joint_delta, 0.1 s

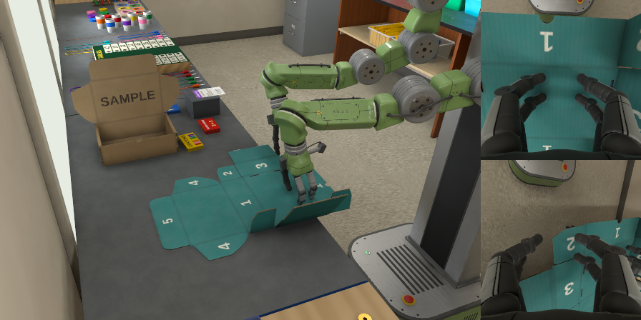R joints 15 -4 58 38 74 -131 -56, 498 -199 777, -8 48 -88, -1 88 48, 48, tips 18 -35 146, 18 29 146, -18 29 146, -18 -70 147. L joints -19 34 29 25 44 -120 -29, 572 14 781, -17 0 -99, -2 100 0, 48, tips 19 32 147, 18 -32 147, -18 -32 146, -18 33 146. Torso joints 674. Base. Camera 1080 884 1534, -29 -79 -55, -94 35 0

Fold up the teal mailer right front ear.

R470499483509477536500501t500503500i500503501m500503501r500505499 L502519465494486528481499t500500500i500500500m500500501r500500501 B500500500
